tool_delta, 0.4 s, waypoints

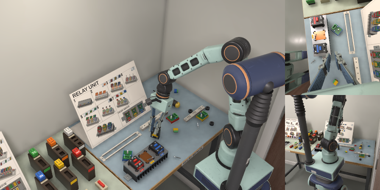R 102 1258 1206, -17 96 -23, -79 1 61, 18. Base. Camera 1382, 2 65 76, 100 -4 0

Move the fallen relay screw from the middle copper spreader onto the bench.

R565473520499452527500 B500500500
